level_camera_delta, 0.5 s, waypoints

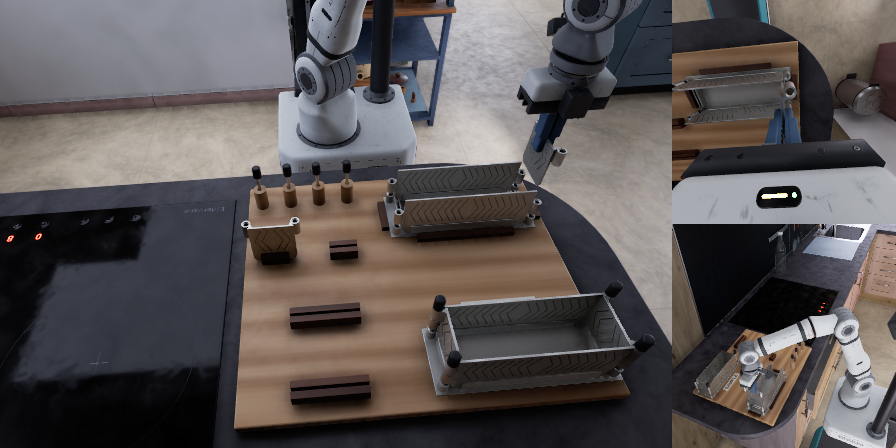R 316 453 554, 0 100 1, 100 0 8, 2. Base. Camera 626, -2 76 65, 100 2 0

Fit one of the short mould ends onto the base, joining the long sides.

R499539501500500500498 B500500500
